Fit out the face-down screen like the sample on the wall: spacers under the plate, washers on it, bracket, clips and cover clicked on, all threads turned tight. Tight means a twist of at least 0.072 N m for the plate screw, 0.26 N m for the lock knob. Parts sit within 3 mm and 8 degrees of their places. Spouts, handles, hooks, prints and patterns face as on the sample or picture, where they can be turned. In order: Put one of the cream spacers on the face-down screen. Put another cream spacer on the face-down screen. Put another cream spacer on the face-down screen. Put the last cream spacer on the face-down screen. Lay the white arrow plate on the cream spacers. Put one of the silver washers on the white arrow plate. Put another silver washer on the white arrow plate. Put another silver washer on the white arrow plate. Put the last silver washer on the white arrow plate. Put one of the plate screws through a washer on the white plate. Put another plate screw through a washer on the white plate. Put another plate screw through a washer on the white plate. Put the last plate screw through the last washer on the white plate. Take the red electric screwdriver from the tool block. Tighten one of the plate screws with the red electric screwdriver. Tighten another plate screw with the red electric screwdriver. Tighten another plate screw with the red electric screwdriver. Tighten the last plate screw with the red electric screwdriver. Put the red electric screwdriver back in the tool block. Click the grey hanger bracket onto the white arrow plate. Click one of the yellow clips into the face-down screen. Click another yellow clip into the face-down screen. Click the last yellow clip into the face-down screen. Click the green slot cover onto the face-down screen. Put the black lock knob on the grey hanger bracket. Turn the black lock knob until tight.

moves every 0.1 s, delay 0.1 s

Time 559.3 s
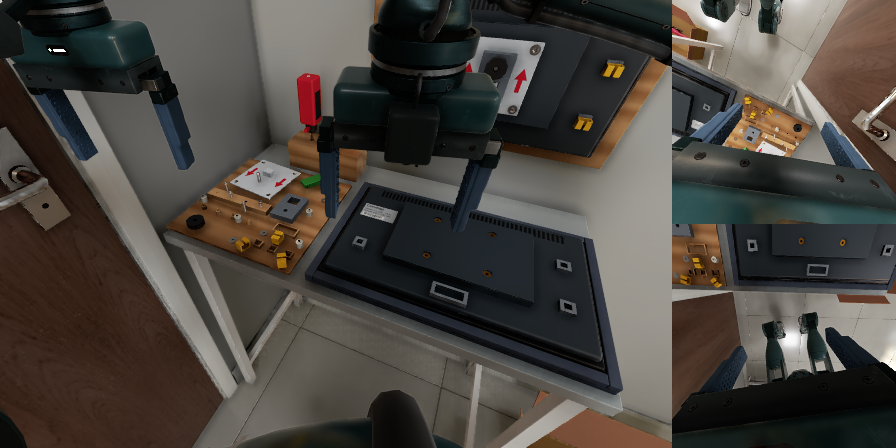C542 R511553306500600500598500483110e582517290 L441549325500600501401500516110e387496273 E509543

hold
R500497500 L500497500
R500491500e500491500 L500491500e500491500
R500482500e500482500 L500482500e500482500
R500476500e500477500 L500476500e500477500
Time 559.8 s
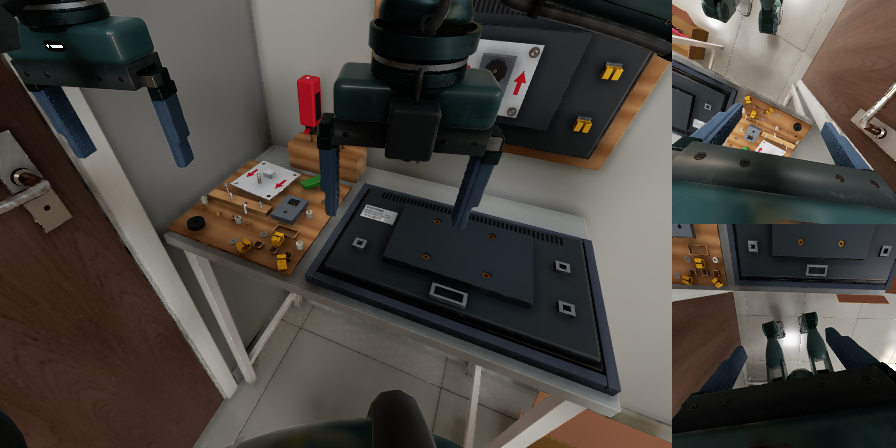C542 R511553306500600500598500483110e582518289 L441548325500600501401500516110e387497272 E509543

R500474500e499477500 L500474500e501477499
R500476500e499478500 L500476500e501478499
R500480500e500479500 L500480500e500480500
R500485500e501482500 L500485500e499482501
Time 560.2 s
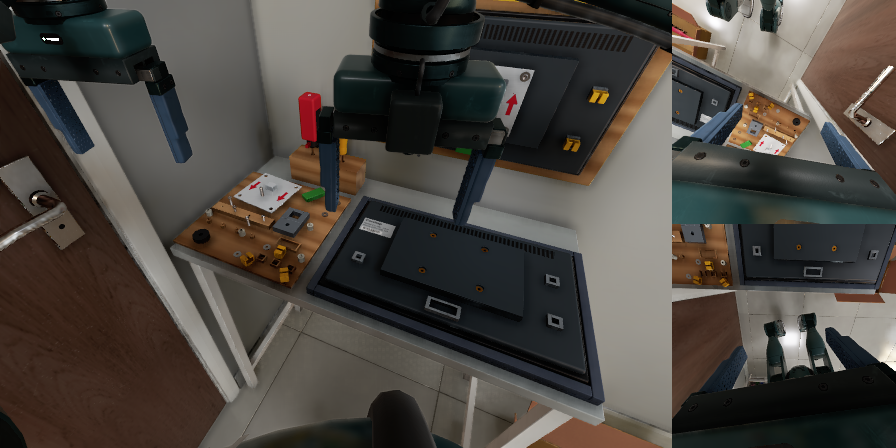C542 R511551306500600500598500483110e582517289 L441547325500600501401500516110e387497272 E509543

R500492500e501488501 Le499487501
hold
hold
L500499500
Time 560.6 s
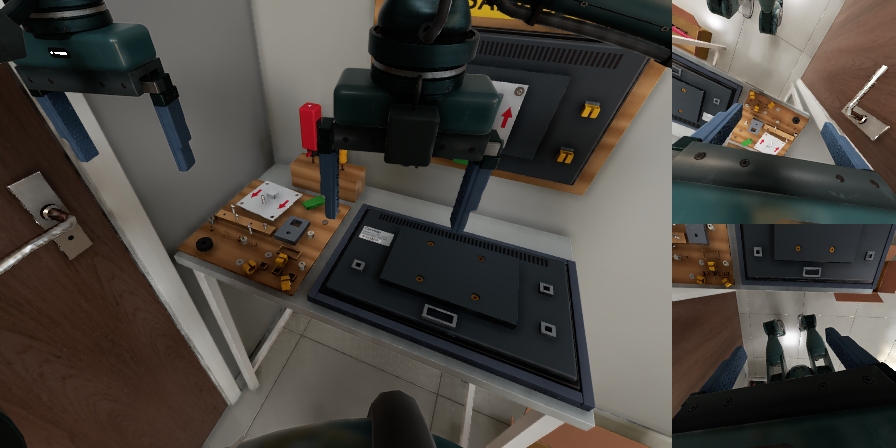C542 R511554306500600500598500483110e582517290 L441550325500600501401500516110e387496273 E509543

hold
hold
B504498493
B510494479
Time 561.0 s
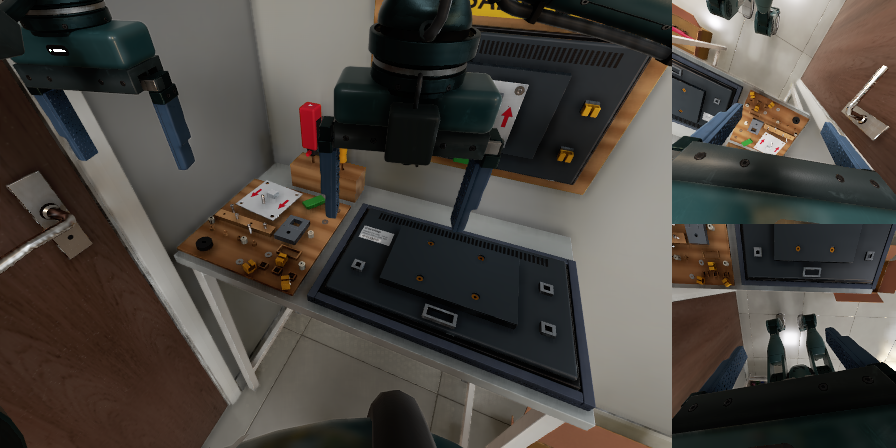C542 R511553306500600500598500483110e582517290 L441549325500600501401500516110e387496272 E509543

B518489462
B524485448
B530482438
B532480431
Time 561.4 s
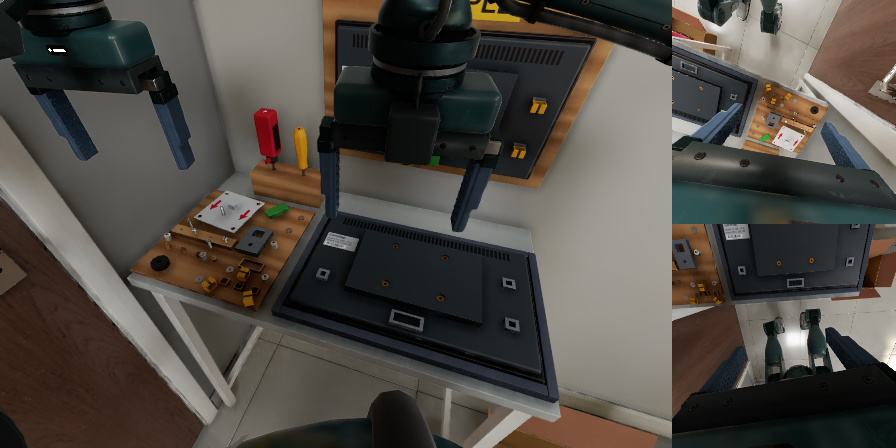C542 R511553306500600500598500482110e580517290 L441549325500600501401500516110e385496269 E509543

B533479429
B532480431
B529482438
B524485448
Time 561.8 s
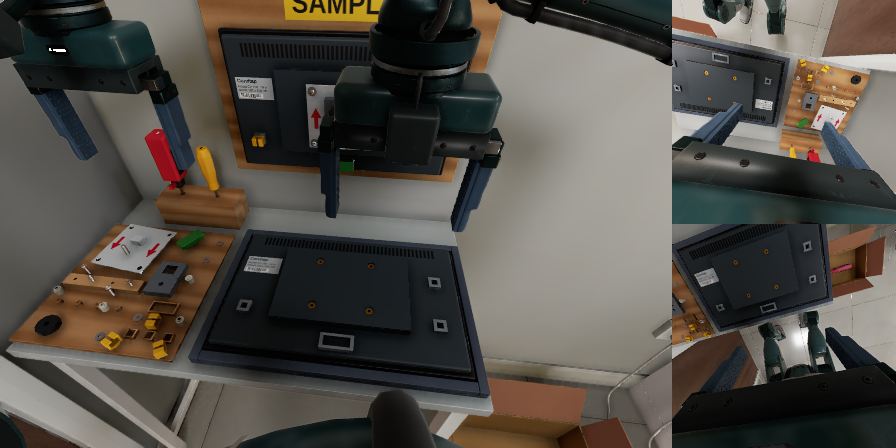C542 R511554306500600500598500483110e579517290 L441549325500600501401500516110e384496268 E509543

B518489461
B510494478
hold
hold
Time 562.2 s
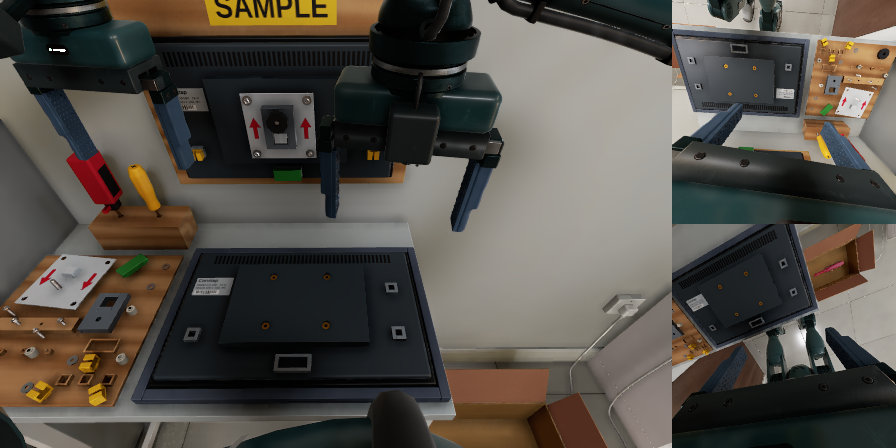C542 R511554306500600500598500483110e582517289 L441549325500600500401499516110e386496272 E509543

hold
hold
hold
E505500
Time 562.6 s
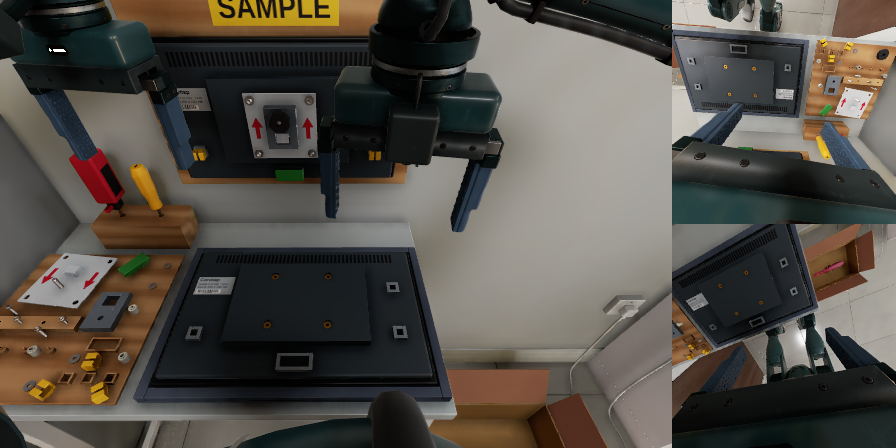C542 R511553306500600500598500483110e582517290 L441549325500600501401500516110e387496272 E509543

E524498
E547496
E560494
E551495
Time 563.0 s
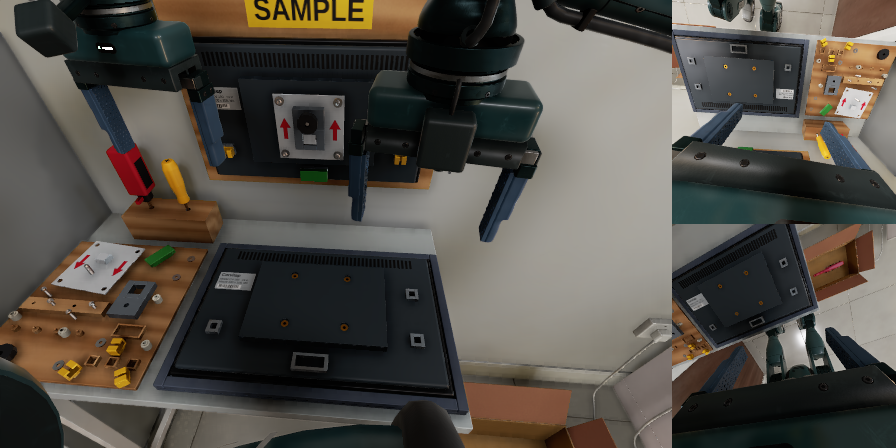C542 R523554303500600500595500468110e591517276 L456549332500600501405500530110e395496288 E518542

hold
hold
hold
hold
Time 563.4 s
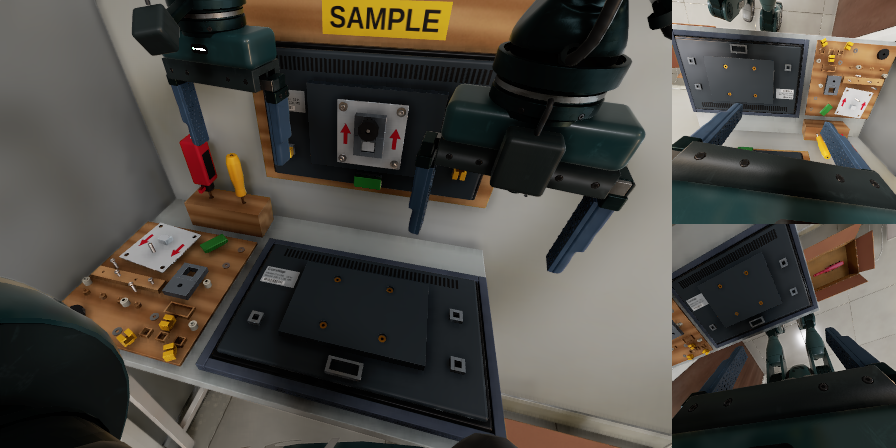C541 R531554299500600500591500458110e596518266 L468550336500600501409500540110e402497299 E524541

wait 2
R501500499 L499501500
R508501495e507495492 L494505500
R517501489e516491483 L486510501500499500500
R529501481e527496474 L473518501500497500500
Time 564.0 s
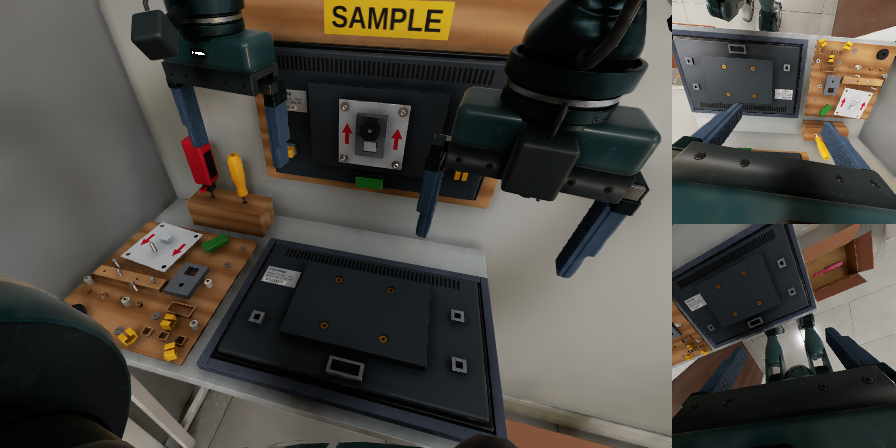C541 R533554298500600500591500458110e597517264 L466551336500600501408500540110e401497298 E524541

R540502474e535504466 L461526502500496500500
R546503470 L454531503500496500500
R548502470 L452533503500496500500
R548502470 L452533503500496501500
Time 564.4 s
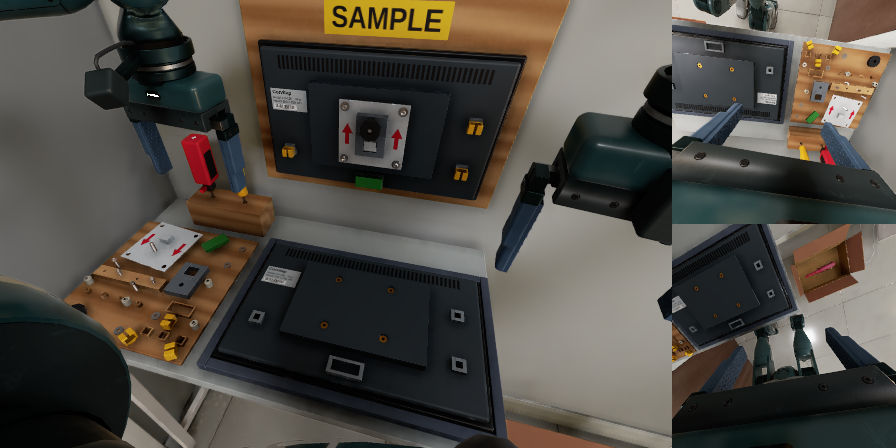C541 R553555285500600501591501458110e614519246 L447564337501600501406500534110e385516294 E524541

R548503469 L451533503500496501500
R548503469e525513446 L451533503500496501500
R548502470 L452534503500496501500e493589485
R548502470 L453533504500496501500e498565480
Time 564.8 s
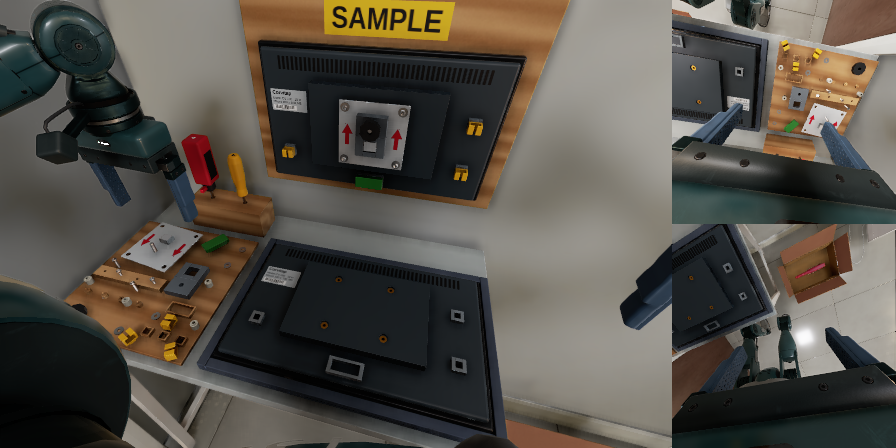C541 R571556274499600501591501458110e623524229 L429577338501600501405501530110e378542290 E524541

R549503469 L455531502499495501500e497538476
R548503470 L465522501e496516480
R544502472 L477513501500498501500e496504486
R535502478499500499500 L489506501e498500494
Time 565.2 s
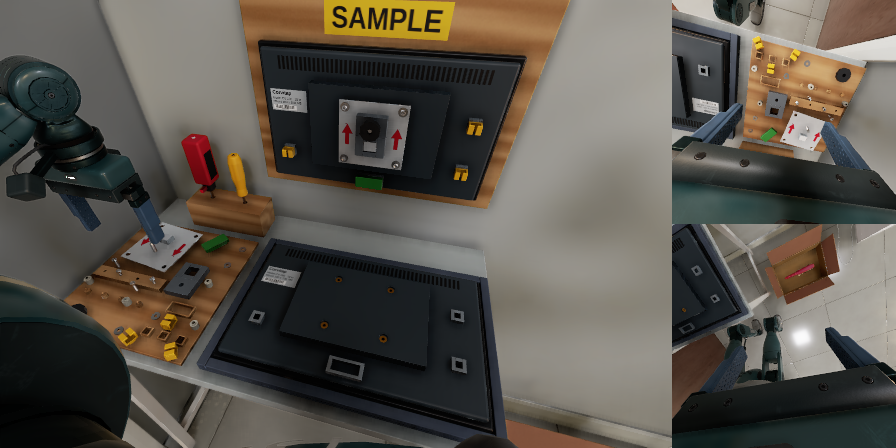C541 R591558261499600500591501458110e628531205 L413588339501600500403501525110e377562281 E524541

R524501485 L496502501
R512500494
hold
hold
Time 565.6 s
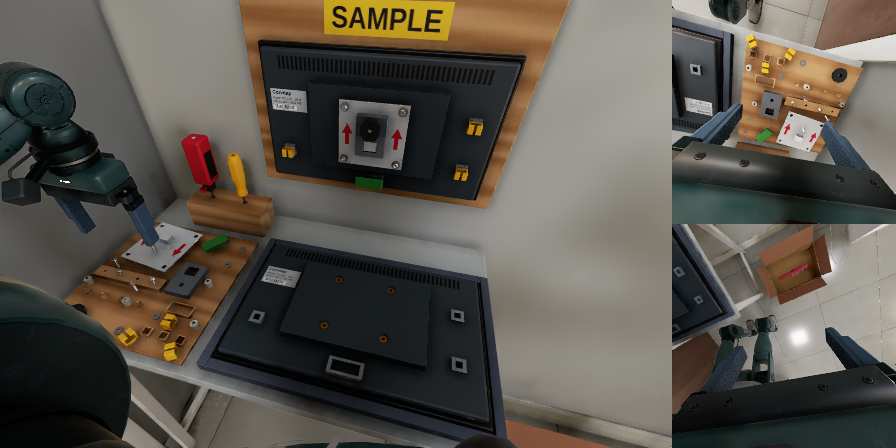C541 R599558255500600500591500458110e627535193 L411589339500600500403500524110e376562279 E524541

hold
R500500500
L501500499
L504501497500499500500
L510505494500497500460e498496497
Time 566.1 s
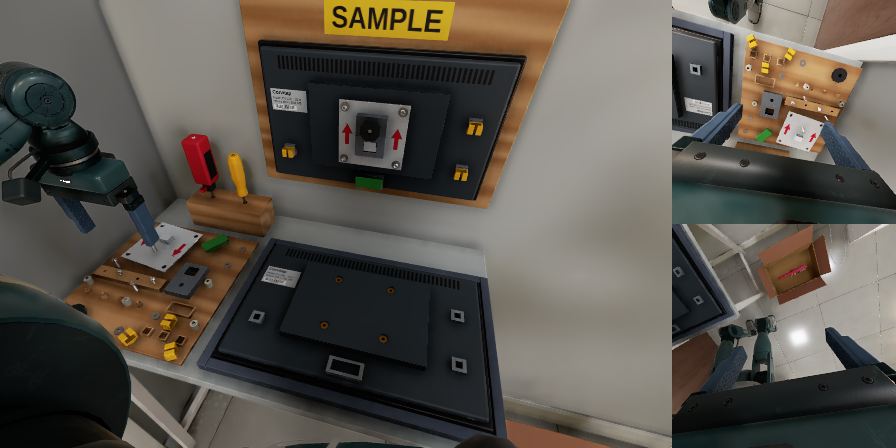C541 R599558255500600500591500458110e627535193 L411589339500600500403500524110e376562279 E524541

L519517489500495500460e496492494
L526531483500493500460e497497492
L530543480500492500460
L531549480500491500460
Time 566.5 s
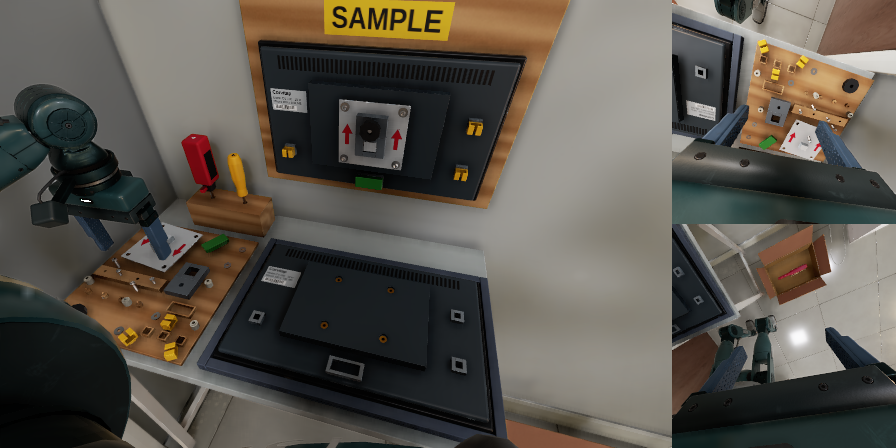C541 R599558255500600500591500458110e627535193 L419596335500600500402500518089e375561277 E524541

L530550481500492500460
L525548484500493500460
L516537490500495499460e502502504
L508524495
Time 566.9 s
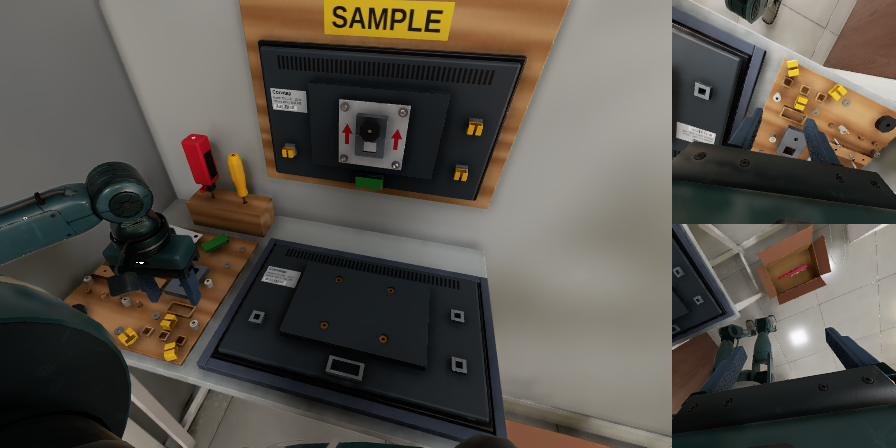C541 R599558255500600500591500458110e627535193 L432619326499600499400499505049e375561277 E524541

L503512498
hold
hold
hold
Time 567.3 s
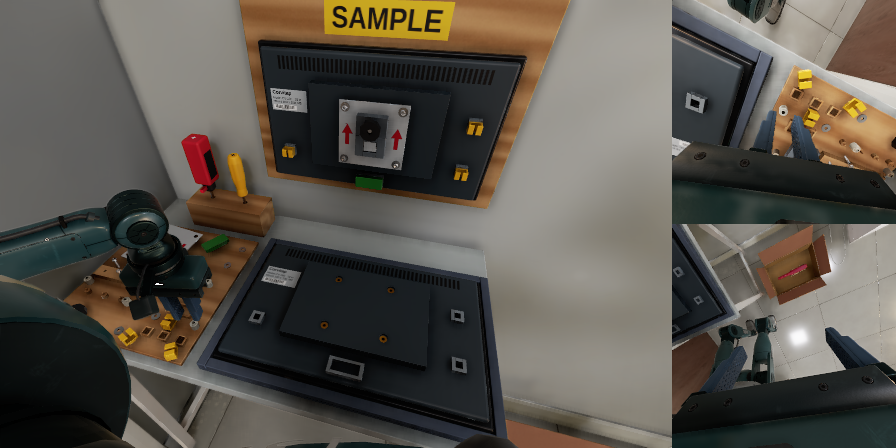C541 R599558255500600500591500458110e627535193 L433624325500600500400500504022e375561277 E524541

hold
L501507500
L501514500
L500518500
L500517500
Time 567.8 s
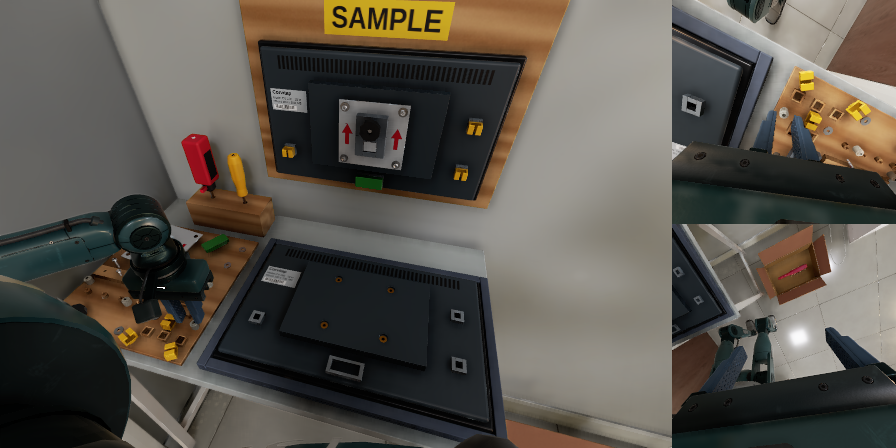C541 R599558255500600500591500458110e627535193 L433626325500600500400500504022e375561278 E524541

L500510500
hold
L500500500
L500500500500500500486
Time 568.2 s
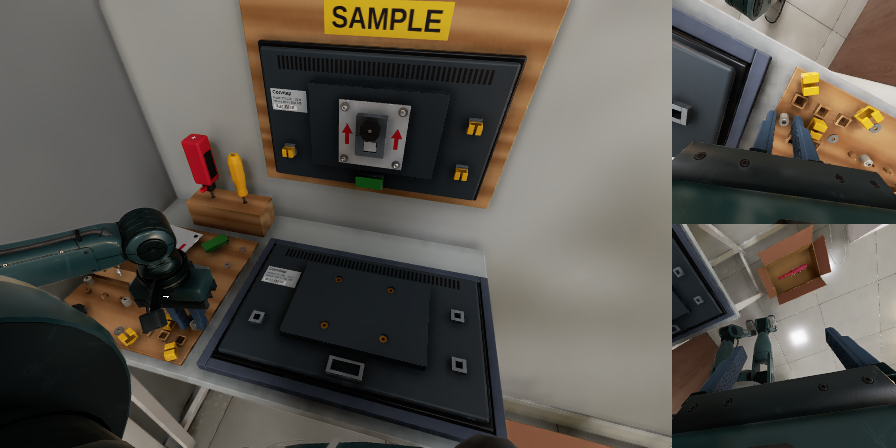C541 R599558255500600500591500458110e627535193 L433631325500600500400500504022e376561279 E524541

hold
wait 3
L500500500500500500495
hold
hold
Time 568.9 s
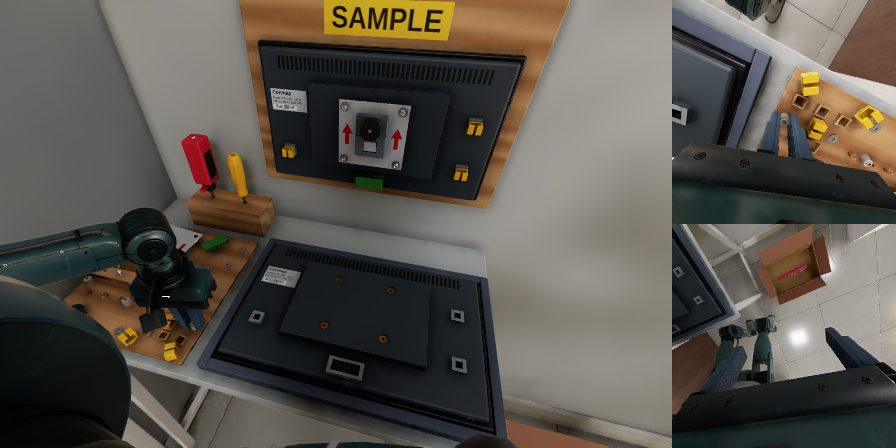C541 R599558255500600500591500458110e627535193 L433631325500600500400500504012e376561279 E524541

L500498500
L501495500
L504488500
L508482501
L514482502
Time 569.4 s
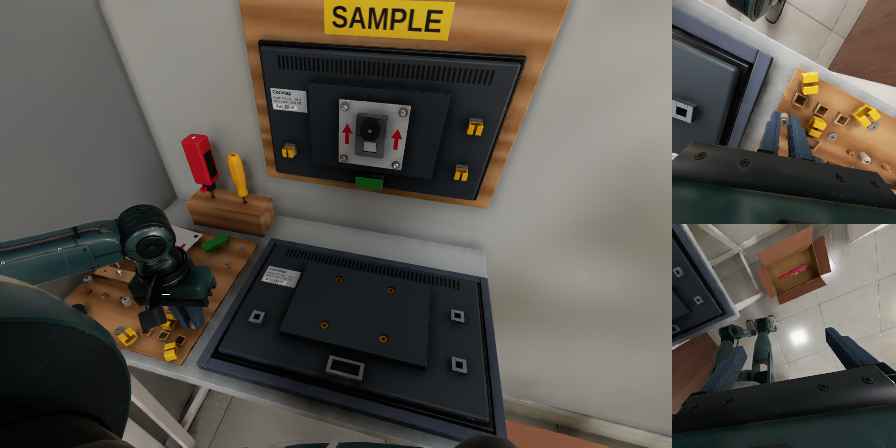C541 R599558255500600500591500458110e627535193 L434628325500600500400500504012e376561279 E524541

L519485503e505484522
L520487503e507497518
L520487503e510517512
L521487503e513527511
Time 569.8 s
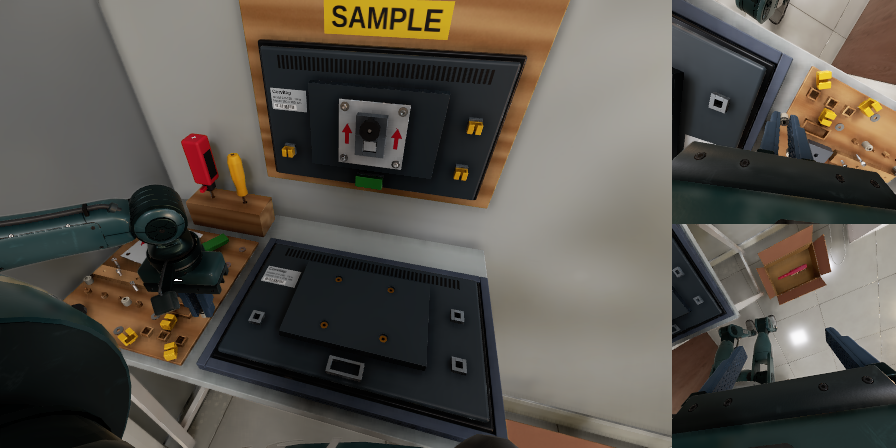C541 R599558255500600500591500458110e627535193 L440622326500600500400500504012e378556286 E524541

L528487505e521540515
L538486507
L546485508
L555484509e554533538
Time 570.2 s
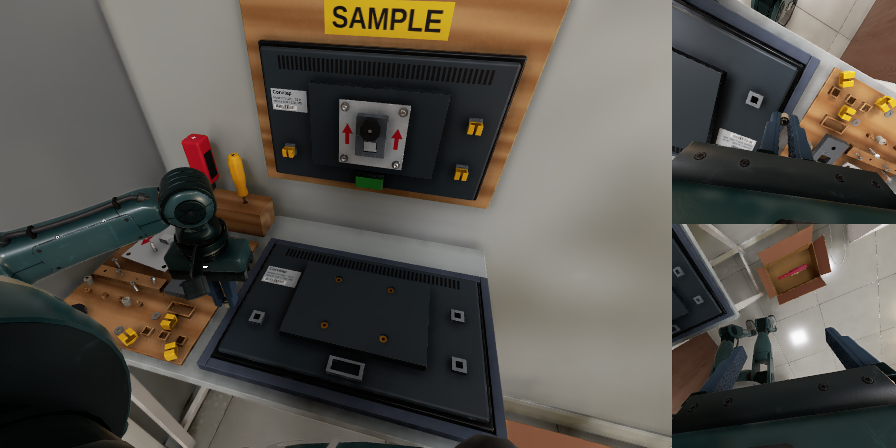C541 R599558255500600500591500458110e627535193 L453616328500600500400500504012e387572293 E524541

L565484509e558514546
L569486510e558496548
L570489511e557485544
L570492511e557478538
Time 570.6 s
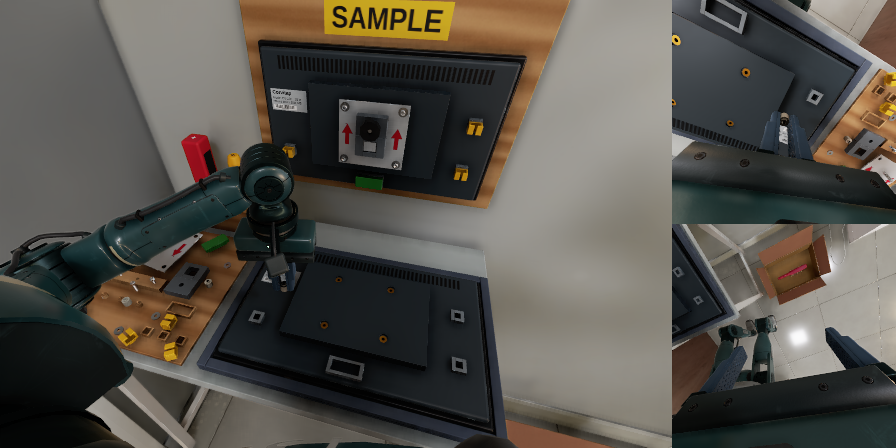C541 R599558255500600500591500458110e627535193 L482609332499600500400499504012e418578316 E524541

L571496510e557473532
L568502509e554470525
L564509510e553478516
L546514508e539493506
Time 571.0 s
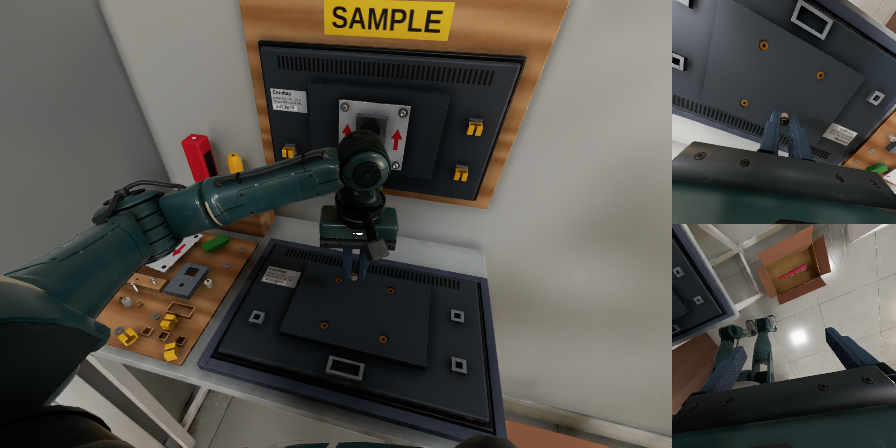C541 R599558255500600500591500458110e627535193 L512609336498600500400498504012e442567327 E524541

L526517504
L510512502
hold
hold
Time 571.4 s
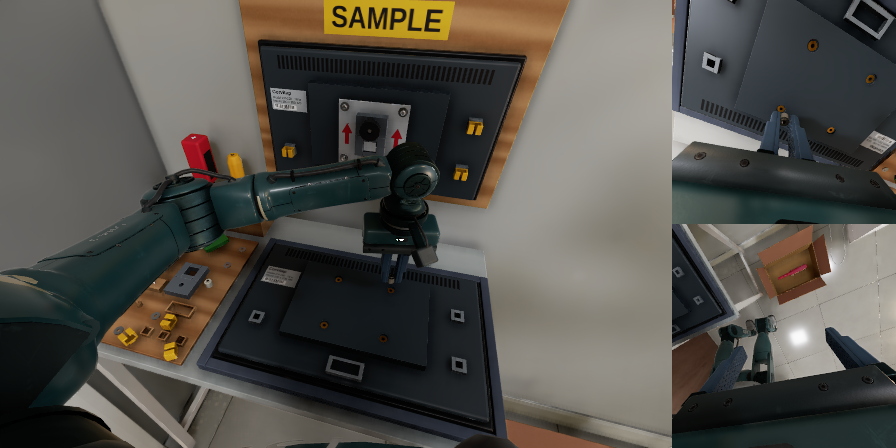C541 R599558255500600500591500458110e627535193 L522614338499600500400499504012e448568327 E524541

hold
hold
L502507501
L503513502
L502516501
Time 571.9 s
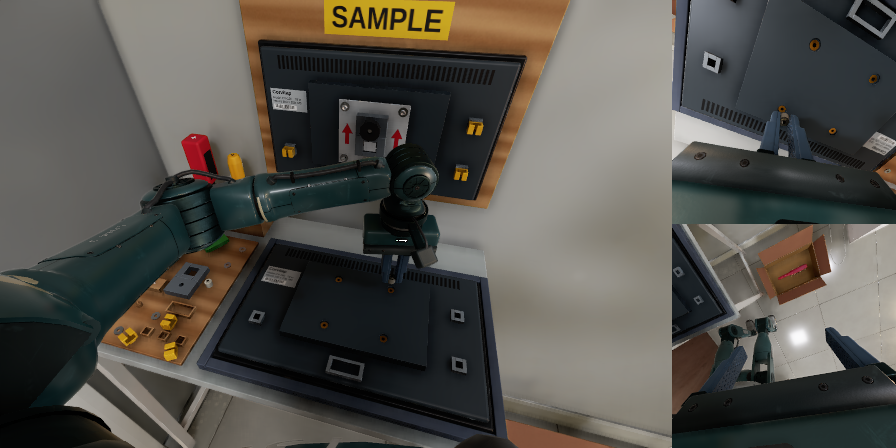C541 R599558255500600500591500458110e627535193 L522616338500600500400500504012e449569326 E524541

L501515500
L500510500
hold
L500502500
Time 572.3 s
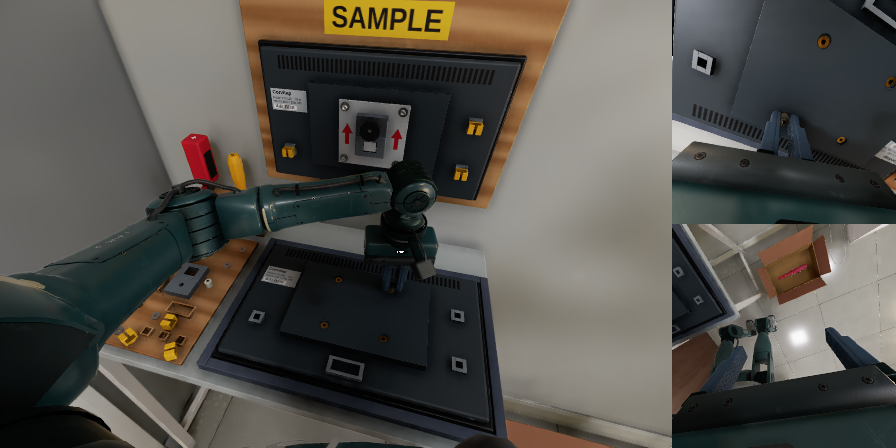C541 R599558255500600500591500458110e627535193 L523620338500600500400500504012e449571326 E524541

L500503500
L500504501
hold
L499505501
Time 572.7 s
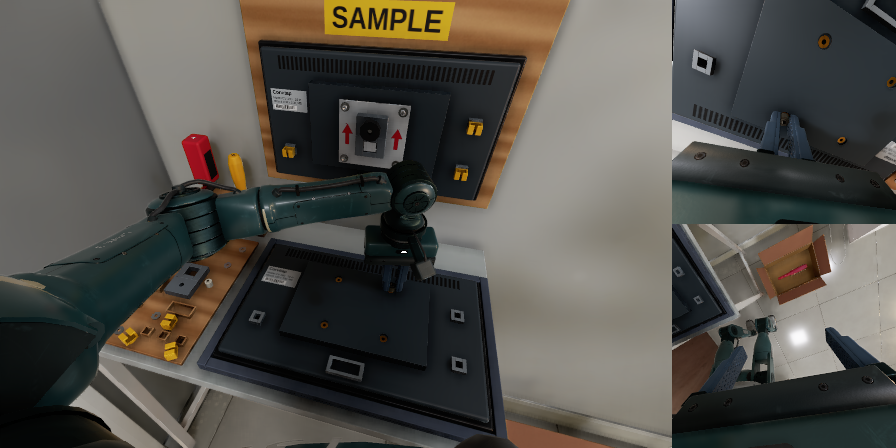C541 R599558255500600500591500458110e627535194 L523621339500600500400500504012e449571326 E524541

hold
hold
L499502501
L499500501
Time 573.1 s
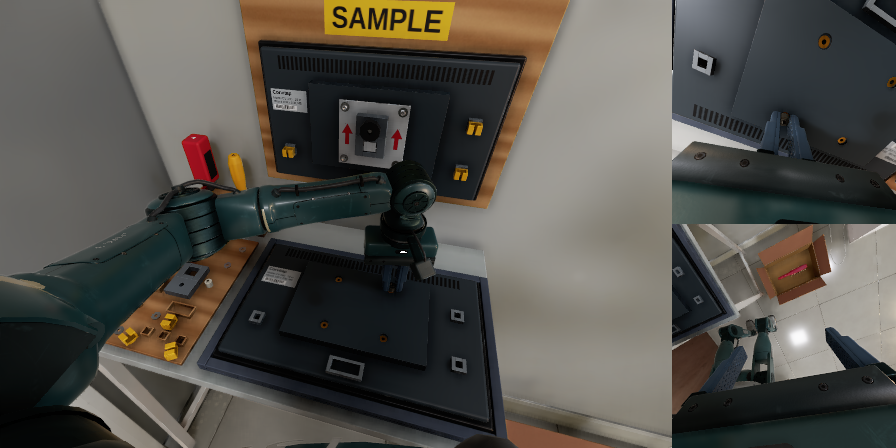C541 R599558255500600500591500458110e627535194 L523621339500600500400500504012e449571326 E524541

L499500500
L500500499
L500501499
hold
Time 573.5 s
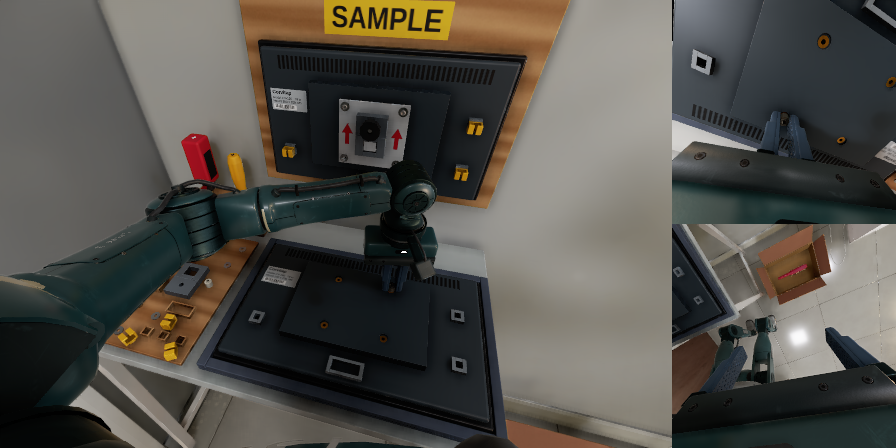C541 R599558255500600500591500458110e627535193 L522620338500600500400500504012e449571326 E524541

L500502500
L500504500
hold
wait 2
L500502500
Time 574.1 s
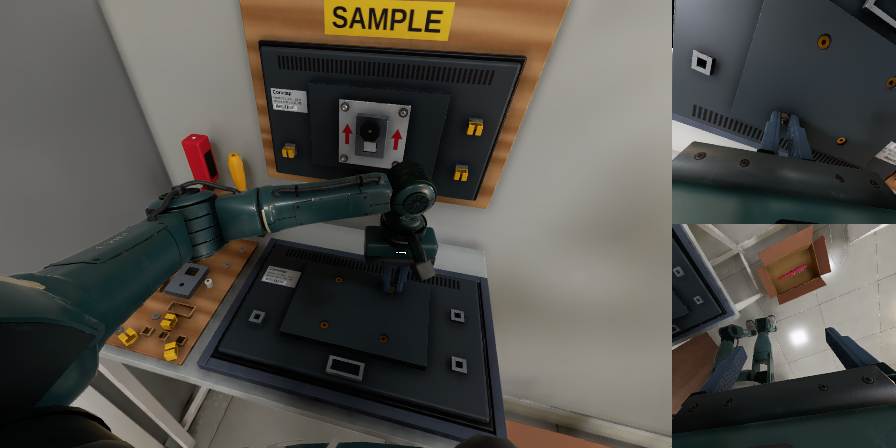C541 R599558255500600500591500458110e627535194 L523621338500600501400500504012e449571326 E524541

L500500500
L499500500
L499500501
hold
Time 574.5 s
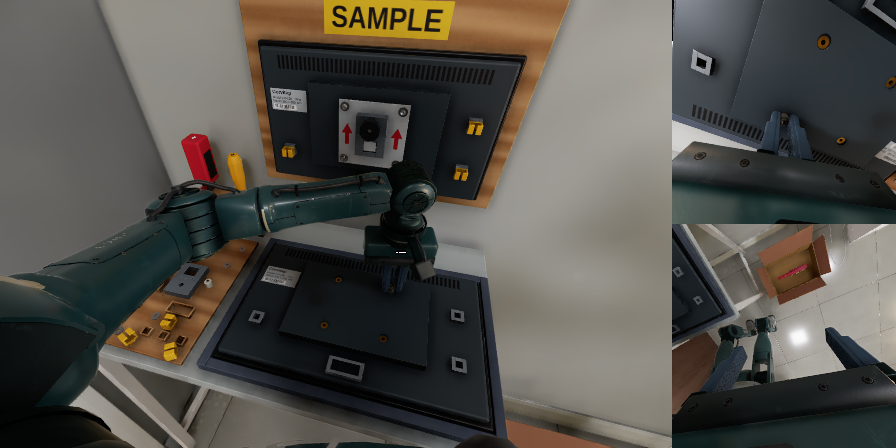C541 R599558255500600500591500458110e627535193 L522620338500600500400500504012e448571326 E524541

L500501501
L500502501
L500504500
hold
hold
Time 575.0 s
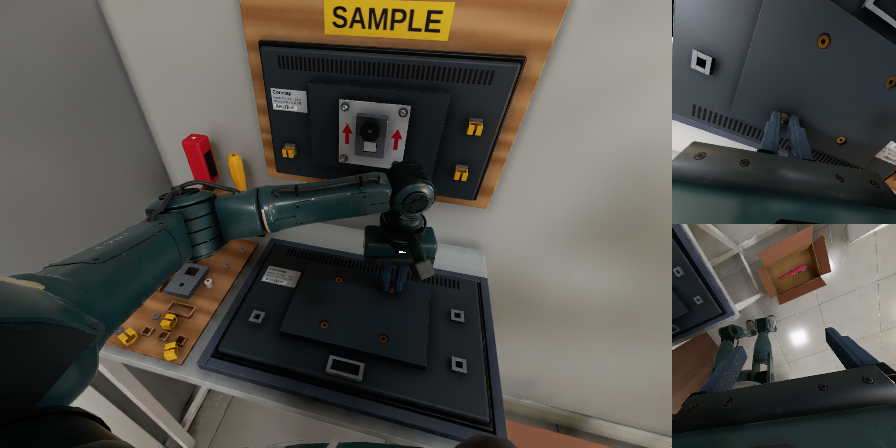C541 R599558255500600500591500458110e627535194 L522621339500600500400500504012e449571326 E524541

L499502500
L500500501
hold
L501500501
hold
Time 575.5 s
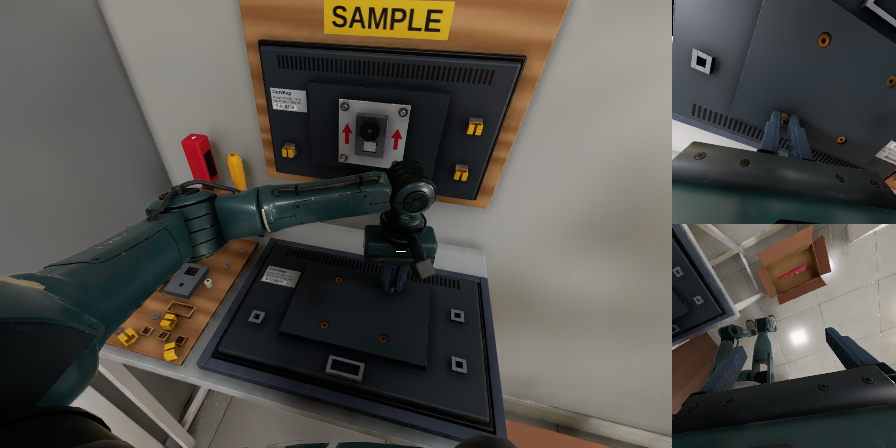C541 R599558255500600500591500458110e627535193 L522620339500600500400500504012e449571326 E524541

L500501500
L500503500
L500504500
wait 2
L500502500
L500500500
L500500499
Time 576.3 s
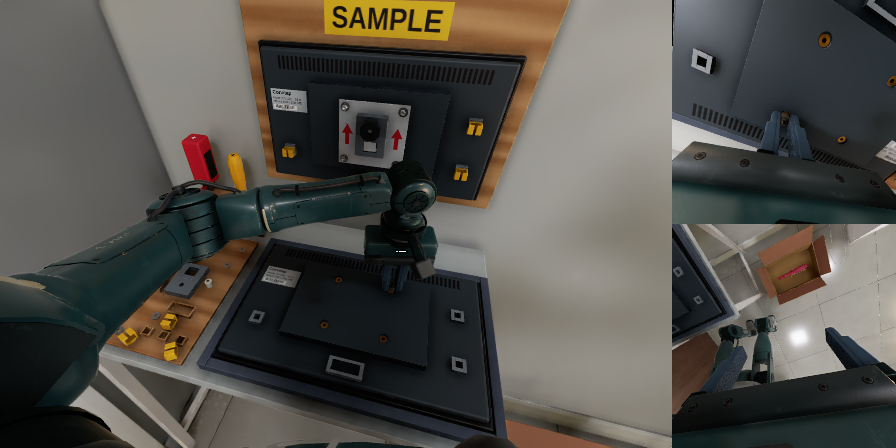C541 R599558255500600500591500458110e627535193 L523621339500600500400500504012e449571326 E524541

L501500499
hold
L500501500
L500502500
L500503500
L500504500
